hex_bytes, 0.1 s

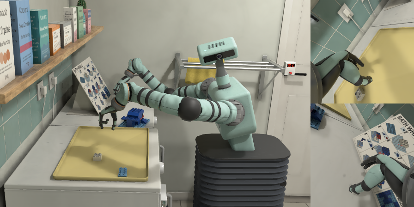R -183 601 2106, 1 100 0, -85 1 -53, 64, tips 13 1 104, 18 78 105, 3 78 105. L -191 569 1452, 0 100 1, 97 0 -22, 23, tips 13 -15 104, 13 -64 105, 5 -37 63. Base. Camera 1527, 1 30 95, 100 -4 0

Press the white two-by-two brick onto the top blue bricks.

80080080080080080033B8008008008008008008008008006B07EA85C80380A75FB67800800800800800800800800800800800800
